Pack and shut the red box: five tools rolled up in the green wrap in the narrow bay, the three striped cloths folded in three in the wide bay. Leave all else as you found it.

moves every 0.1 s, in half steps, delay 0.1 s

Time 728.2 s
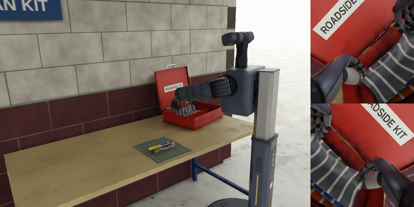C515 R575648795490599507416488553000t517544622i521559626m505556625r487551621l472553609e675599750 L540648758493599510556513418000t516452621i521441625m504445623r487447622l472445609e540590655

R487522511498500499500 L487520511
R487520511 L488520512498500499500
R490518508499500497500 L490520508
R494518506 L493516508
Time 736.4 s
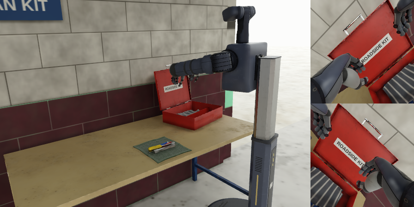C515 R578592792477596515419473552020t515529625i521564626m504564625r487565621l472567610e686556750 L543592755484596523554528421021t515471624i521435625m504435626r487436622l473433609e532550650

R500498500
hold
B499500500
B490500500
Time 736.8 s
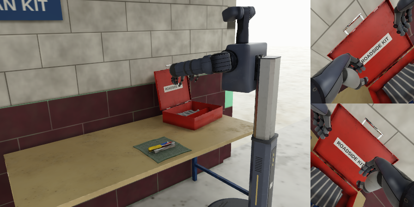C515 R578592792477596515419473551020t515529625i521564626m504564625r487565621l472567610e686557750 L543592756484596523554528421021t515471624i521435625m504435626r487436622l473433609e532550650

B476500500
B463500500
L512490488 B461500499
B469500499
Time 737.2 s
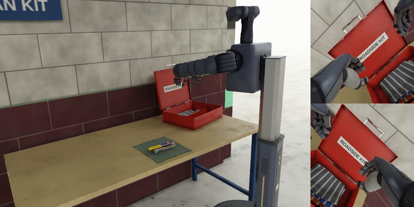C515 R586593786477596514419473552020t515529625i521564626m504564625r487565621l472567610e693557744 L550593749484596522554527421021t515471624i521435625m504435626r487436622l473433609e539550644

L503496495 B484500499
hold
hold
hold
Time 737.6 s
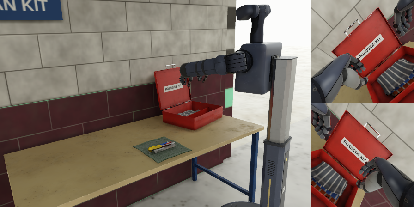C515 R593592780476596515419472552020t515529625i521564626m504564625r487565621l472567610e700557738 L557592743484596523554528421021t515471624i521435625m504435626r487436622l473433609e546550638

hold
hold
hold
hold
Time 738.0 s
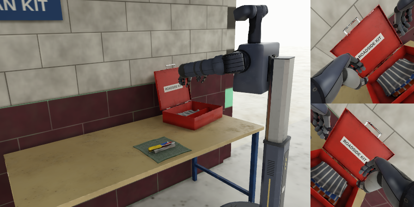C515 R592592780477596515419472552020t515529625i521564626m504564625r487565621l472567610e699557738 L557592744484596523554528421021t515471624i521435625m504435626r487436622l473433609e545550638

hold
hold
R489482503501502503500t500497500i500503500m500503500r500503500l500503500 L492498482t500503500i500497500m500497500r500496500l500497500
R481456500504504505500t500494500i500506500m500506500r500506500l500506500 L487490455502502501500t500505500i500495500m500495500r500495500l500495500
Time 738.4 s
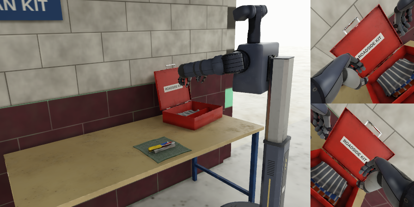C515 R591593781477596514419473552021t515529625i521565626m504564625r487565621l472567610e700557738 L556593744484596522554528420021t515471624i521435625m504435626r487435622l473433609e545550638

R467438501508506507500 L475488436503502502500t500504500m500496500
R454430503508506510500 L467490427503502502500
R450430510506508510500 L462492426503504502500e445496428
R452430511506508510500 L466492428504504500500e449492425
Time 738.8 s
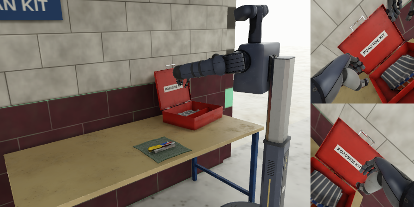C515 R583579782472594520423465554032t514523625i521570626m504570625r487571621l472572610e694557740 L550590730483595525552531420030t515476624i521431625m504431626r487431622l473428609e536551628

R454430510508508510500 L468490428
R453430509508508510500 L470490426502502501500
R444438508508506510500 L467492427503504502500
R434448510507506509500 L462496426503504502500e469494419
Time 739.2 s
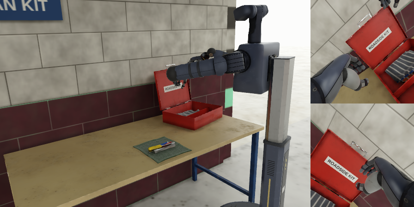C515 R573564785466590527429457556032t514523625i521570626m504570625r487571621l472572610e682556742 L543588715482594528550533420030t515476624i521430625m504430626r487431622l473428609e526550611

R428458511507508509500 L456502430e474490419
R426460512507508509500 L454506433502500501500
R426460512509508508500 L454510436
R427460513509506508500 L454510436502500501500
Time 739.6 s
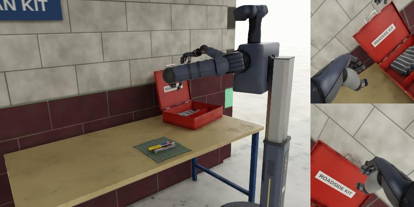C515 R557554788463587533435450558032t514523625i521570626m504570625r487571621l472572610e666555742 L533589699482593531549536420030t515476624i521430625m504430626r487431622l473428609e520550593

R428466515507506509500 L454510433503500502500e493494417
R429476521507506509500 L453510435
R439492529e438478484 L458510442502500501500
R451504536e446476484 L464508451502500501500
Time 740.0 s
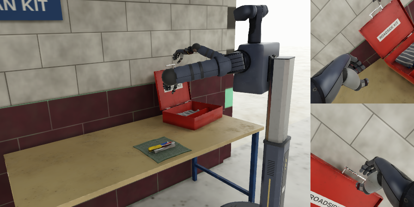C515 R541548792459583538440444558032t514523625i521570626m504570625r487571621l472572610e649552739 L523591685481593532548538421030t515476624i521430625m504430626r487431622l473428609e518549576

R466508533e457482486 L473506463
R478510524e469490489 L482504475
R490506513e485496494 L493502489
Re498498499
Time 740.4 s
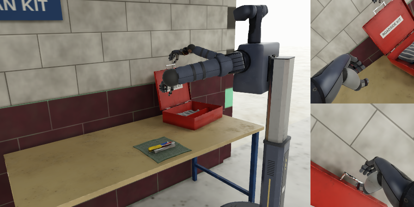C515 R534549798460583539440444558032t514523625i521570626m504570625r487571621l472572610e639547736 L518592678480592533548538421030t515476624i521430625m504430626r487431622l473428609e519548565

L501500498
hold
hold
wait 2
R502500501
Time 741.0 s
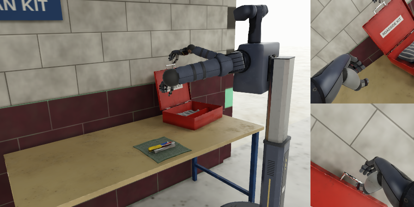C515 R534549798459583539441444557032t514523625i521570626m504570625r487571621l472572610e639547736 L518593678480592533548538421030t515476624i521430625m504430626r487431622l473428609e519548564

hold
hold
hold
R499504502t501504500i500498500m500499500r500497500l500498500
R495510504t501509498i500496499m500498499
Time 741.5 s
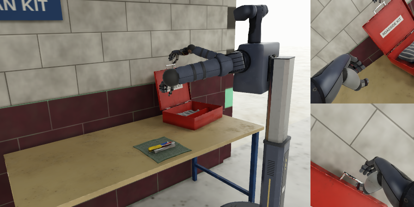C515 R534549799459583539441444557032t514523625i521570626m504570625r487571621l472572610e639547736 L518592678480592533548538421030t515476624i521430625m504430626r487431622l473428609e519548564

R493514508t501504500i500498500m500499500r500498500
R490516508t500499500m500499500
R490518508
R492518509
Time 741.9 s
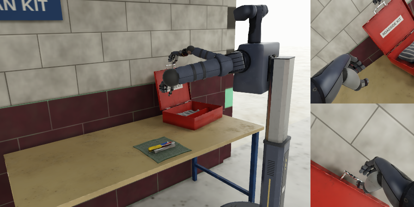C515 R532552800459583539441444558025t515528624i521568625m504569625r487568621l472571610e637547735 L518592678480592533548538421030t515476624i521430625m504430626r487431622l473428609e519548564

R492518509t500499500
R491518507
R491516507
R493514508
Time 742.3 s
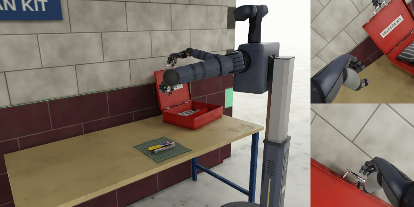C515 R530556802459583539441444558027t515526624i521568626m504568625r487568621l472571610e634548734 L518592678480592533548538421030t515476624i521430625m504430626r487431622l473428609e519548564

R494510506
R496506502
R499502502
hold
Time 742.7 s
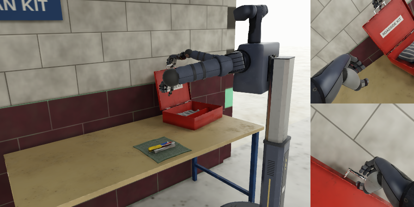C515 R529559803459583539441444557027t515526624i521568626m504568625r487568621l472571610e632548733 L518593678480592533548538421030t515476624i521430625m504430626r487431622l473428609e519548564

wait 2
Rt500504500i500494500m500496500r500495500l500494500
hold
Rt500504500i500494500m500496500r500495500l500494500
Rt500504500i500494500m500496500r500495500l500494500
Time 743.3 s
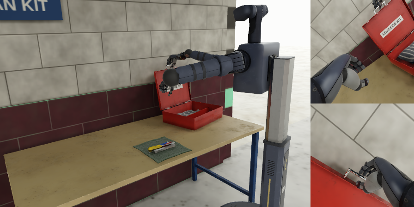C515 R529559803459583539441444557021t515529624i521564626m504565625r487565621l472566610e632548732 L518592678480592533548538421030t515476624i521430625m504430626r487431622l473428609e519548564

Ri500494500m500496500r500495500l500494500
Rt500504500i500494499m500495500r500495500l501494500
Rt500504500i500494499m500495500r500495500l501494500
Rt500504500i500495500m500495500r500495500l500494500
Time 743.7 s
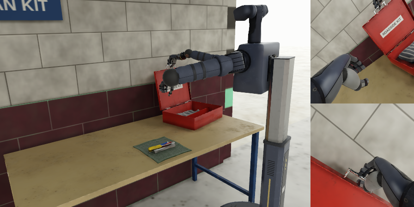C515 R529559803459583539441444557010t515533624i521556625m504560625r487559622l472559610e632548732 L518592678480592533548538421030t515476624i521430625m504430626r487431622l473428609e519548564

Rt500504500i500501500m500495500r500497500
Rt500504500m500495500r500501500
Rt499500500m500495500
Rt500504498i500496499m500500499r500498499l501498499
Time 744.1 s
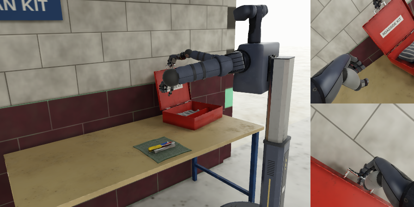C515 R529559803459583539441444557003t515537625i521555625m504554625r487556622l472554610e632547732 L518593678480592533548538421030t515476624i521430625m504430626r487431622l473428609e519548564

R501500498500502500500t501510496i499492498m500499498
Rt502516494i499490497m500497498
R501500498m500496498r501497499
hold
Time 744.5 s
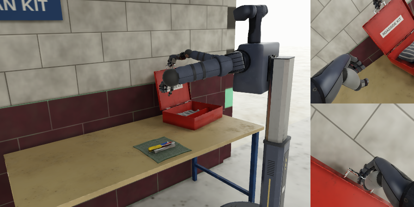C515 R529559804460583539441444558000t515539623i521553625m504554625r487556622l472553609e632548732 L518593678480592533548538421030t515476624i521430625m504430626r487431622l473428609e519548564

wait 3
Rl500498499
hold
hold
R506500494
R512500488
R519498483
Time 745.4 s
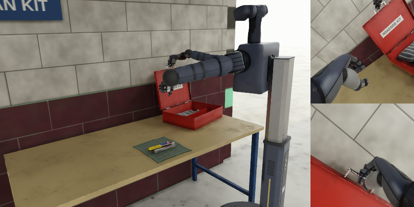C515 R529559803460583540441444557000t515540623i521553625m504553624r488556622l472554609e633548733 L518593678480592533548538421030t515476624i521430625m504430626r487431622l473428609e519548564

R525498478
R530498473498500499500
R533498468
R539498462496500500500
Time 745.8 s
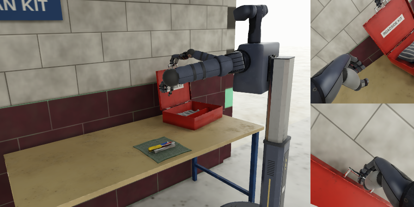C515 R534558798460583540440444557000t515540623i521553625m504553624r488556622l472554609e639552735 L518593678480592533548538421030t515476624i521430625m504430626r487431622l473428609e519548564

R542498460i499491497
R543500458
R543502458497500498500e550510514
R543504458
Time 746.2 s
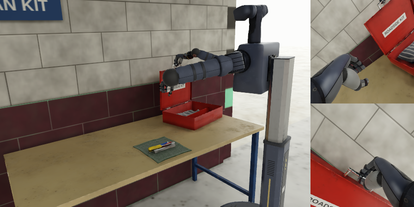C515 R543557790461583539440445558000t515540623i520553625m504553624r488555622l472554609e650557738 L518593678480592533548538421030t515476624i521430625m504430626r487431622l473428609e519548564

R543506458
R543508458496500500500
R542510460
R542512460
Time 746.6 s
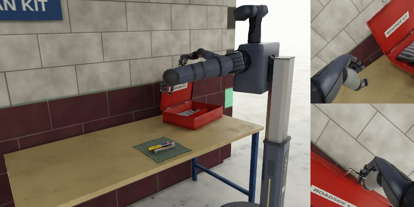C515 R552559781462584538439446558000t515540623i520552625m504552624r488555622l472553609e660559740 L518593678480592533548538421030t515476624i521430625m504430626r487431622l473428609e519548564

R541512462
R540514461496500500500
R540516461
R540518461497500498500
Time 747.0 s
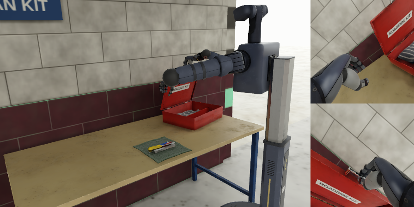C515 R561562772463585537439447559000t515540623i520552625m504552624r488555621l472553609e669562740 L518593678480592533548538421030t515476624i521430625m504430626r487431622l473428609e519548564

R539518462m500499500r500498499e539502500
R539520462e540502498
R539522462496500500500e541504497
R539524462t501513495i500492496
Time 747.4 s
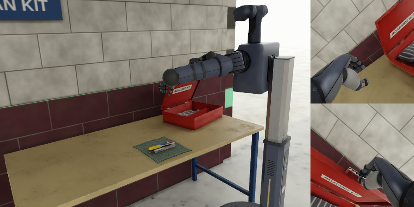C515 R569566764464586537438449559000t515540623i520552625m504552624r488554621l472553609e678563740 L518593678480592533548538421030t515476624i521430625m504430626r487431622l473428609e519548564

R538524464
R536526463t501514495
R536528463496500500500r500499500
R536530463
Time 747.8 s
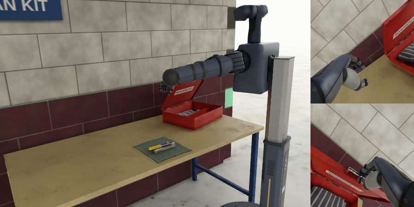C515 R577572757464586536438449560000t515539624i521551624m504552624r488554621l472553609e686565738 L518593678480592533548538421030t515476624i521430625m504430626r487431622l473428609e519548564

R535532465i500493497
R534532467498500499500
R534534467497500498500
R531536467
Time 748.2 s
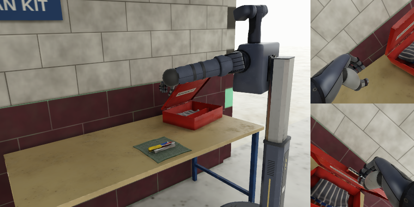C515 R584580750466587535437451560000t515540624i521551624m504552624r488555622l472553609e694566736 L518593678480592533548538421030t515476624i521430625m504430626r487431622l473428609e519548564

R531536467 L501498498
R530538469r500498499e531498491
R530540469
R529542471
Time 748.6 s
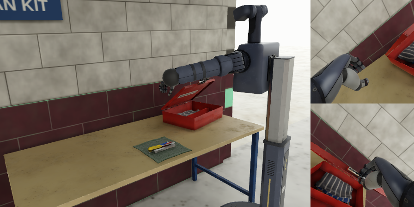C515 R591589744466587534437451561000t515540624i522551624m504552624r487554621l472553609e700567734 L517593678480592533548538421030t515476624i521430625m504430626r487431622l473428609e519548564

R528542472499500502500
R526544471500500504500
R525546473
R525546473501500503500
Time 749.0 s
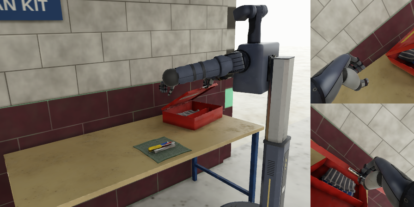C515 R596599738465587535438450561000t515539624i522551624m504552624r487554621l472553609e706569731 L517593678480592533548538421030t515476624i521430625m504430626r487431622l473428609e519548564

R523548477
R522550476501500503500
R520550477501500503500
R519552479502500504500e513512487
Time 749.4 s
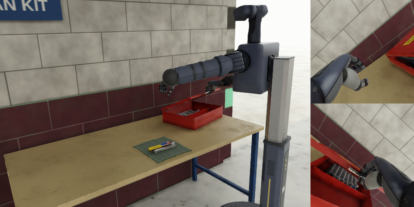C515 R601609734464586536438449560000t515540624i522552625m504552624r487555621l472553609e710572727 L517593678480592533548538421030t515476624i521430625m504430626r487431622l473428609e519548564

R518552481501500505500
R518554481501500505500
R516556481503500507500
R515556483503500507500
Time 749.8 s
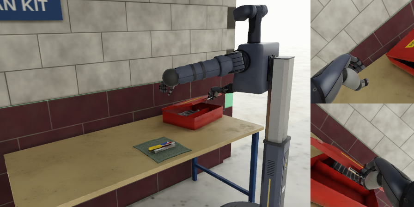C515 R604621731461584539440445558000t515540624i522552625m504552625r487555621l472553609e713575724 L517593678480592533548538421030t515476624i521430625m504430626r487431622l473428609e519548564

R514556485503500507500
R511554486503500507500
R510548487504500505500
R509542489502500504500
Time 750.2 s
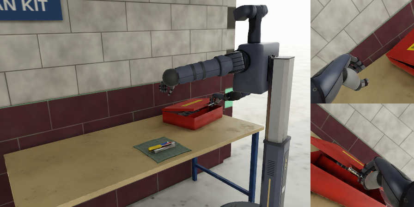C515 R606632729458580542442440556000t515540624i522552625m504552625r487555621l472553609e714581719 L517593678480592533548538421030t515476624i521430625m504430626r487431622l473428609e519548564

R508538491501500505500
R507532492e495512492
R505528491501498503500
R504520493
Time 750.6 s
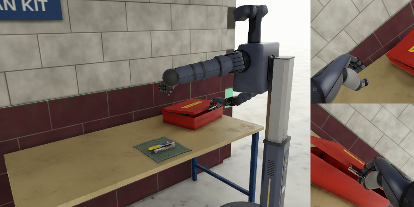C515 R607639728456578544444438554000t515540624i522552625m504552625r487555622l472553609e713585716 L517593678480592533548538421030t515476624i521430625m504430626r487431622l473428609e519548564

R504514493499500502500
R504508493
hold
Rt502513495i498491496l501498500
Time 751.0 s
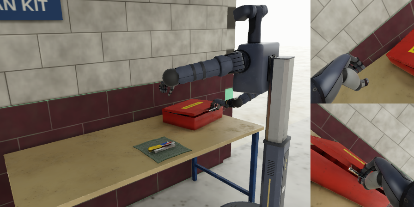C515 R607642728455577544444437554000t515540624i522552625m504552625r487555622l472554609e713586715 L517593678480592533548538421030t515476624i521430625m504430626r487431622l473428609e519548564

R503502495
hold
R503504495
R503506495
R503508495499500502500
R502510497
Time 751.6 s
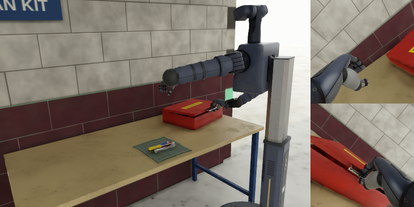C515 R607642728455578544444437554000t515540624i520552624m504552625r487555622l472554610e713586715 L517593678480592533548538421030t515476624i521430625m504430626r487431622l473428609e519548564

R502512497499500502500
R502512497
R502510497
R501508498499500502500
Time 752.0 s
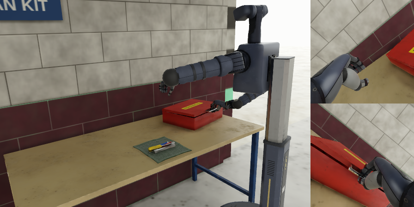C515 R607644728455577545445436554000t515540624i520552624m504552624r487555621l472554610e712587714 L518593678480592533548538421030t515476624i521430625m504430626r487431622l473428609e519548564

R501506498
R501506498
hold
hold
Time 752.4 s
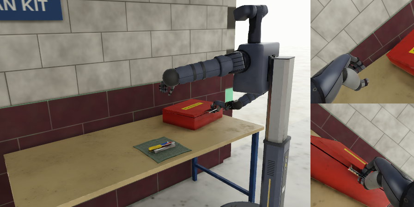C515 R607645728454577545445436553000t515540624i520552624m504552624r487555621l472554610e712588713 L518592678480592533548538421030t515476624i521430625m504430626r487431622l473428609e519548564

hold
Rt501507498i500496499m501500500r500499499l500499500
Rt499500500i500499500m500500501r500500501l500500501
Rt500499500i500501500m500502500r500502500l500502500
Rt500498500i500503500m499503500r500503500l501501499
Rt501497499i500504499m500504499r500504500l499503499
Rt500492500i500509500m500510500r500508500l500509500
R500500500i500509500m500510500r500508500l501514500
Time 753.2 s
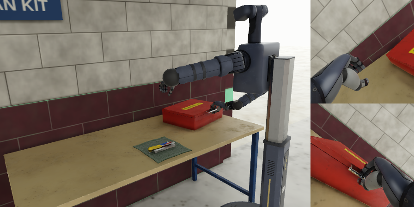C515 R607646728454577545445436554003t515537624i520555625m504555625r487558622l472556609e712588713 L518592678480592533548538421030t515476624i521430625m504430626r487431622l473428609e519548564

Ri501507501m500507501l502508500
Rt500497501l501504499
Rt501498500
Ri500501500m500501500
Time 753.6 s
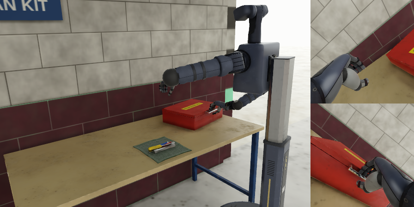C515 R607646728454577545445436554021t515528624i521565625m504565625r487566622l473568609e712588713 L518592678480592533548538421030t515476624i521430625m504430626r487431622l473428609e519548564

hold
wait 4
R511484490
R519466483t500495500i500505500m500505500r500505500l500505500
R520452486496502495500t500494500i500506500m500506500r500506500
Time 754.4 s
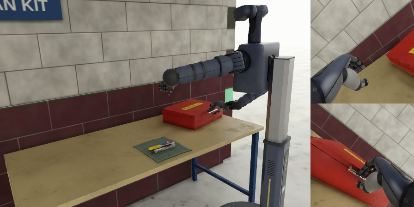C515 R607644727454577545445436554022t515528624i521565625m504566625r487566622l473568609e713587713 L518592678480592533548538421030t515476624i521430625m504430626r487431622l473428609e519548564

R513444494492504490500
R500440512485508486500l500502500
R491442527479512481500e486468536
R484446535478512478500e476470540
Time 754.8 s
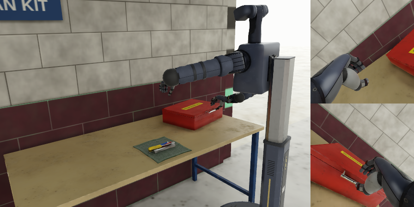C515 R610633726460582541444443560034t515522624i521571625m504571625r487572622l473573609e716581717 L518592678480592533548538421030t515476624i521430625m504430626r487431622l473428609e519548564

R480452537477512480500
R472468546476512481500
R466486557477512484500
R461498565478514487500
